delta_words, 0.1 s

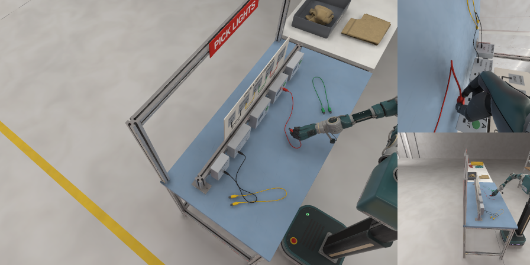R 429 1337 755, -50 62 61, -77 1 -63, 2, tips 16 34 124, 16 58 126, 7 44 63, -10 42 56, -22 42 51. Base. Camera 2252, -8 86 50, 100 9 0

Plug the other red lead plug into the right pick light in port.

R right 0 close 2t502509497i501491497m500500500r500502499l500500500 B500500500
